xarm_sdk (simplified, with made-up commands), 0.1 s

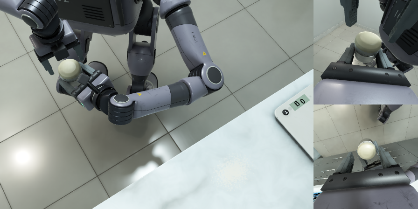R 358 48 136, 0 1 -100, -68 74 0, 75. L 362 57 68, -46 -82 -33, -87 49 1, 61. Camera 746 379 908, -38 -8 -92, -22 98 0
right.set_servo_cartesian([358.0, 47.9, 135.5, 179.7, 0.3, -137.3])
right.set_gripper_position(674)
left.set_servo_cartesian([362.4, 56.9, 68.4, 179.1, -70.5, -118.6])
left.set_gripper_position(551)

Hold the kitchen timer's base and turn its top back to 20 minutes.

right.set_servo_cartesian([352.9, 30.9, 160.5, 179.7, 0.3, -137.4])
left.set_servo_cartesian([366.8, 65.8, 69.5, 179.1, -70.5, -116.8])
left.set_gripper_position(461)
